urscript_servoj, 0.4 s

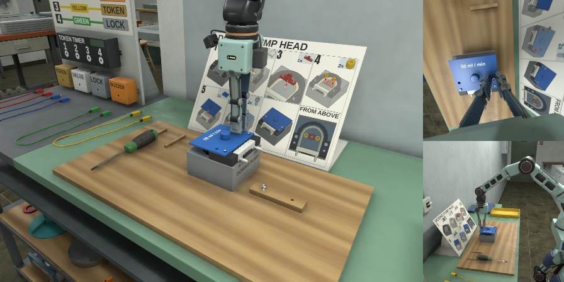R joints 3 46 -5 81 5 53 72, 611 -65 919, 1 0 -100, 99 14 1, 15. Torso joints 377. Base. Camera 65 -375 1191, 73 51 -45, 57 -82 0
servoj([0.0494, 0.7975, -0.0955, 1.4136, 0.0822, 0.9253, 1.2609])
rq_move(228)
set_torso([0.377])
set_base([0.000, 0.000, 0.0000])

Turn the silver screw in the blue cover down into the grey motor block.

servoj([0.1833, 0.7858, 0.1015, 1.4407, -0.0963, 0.9105, 0.4831])
rq_move(255)
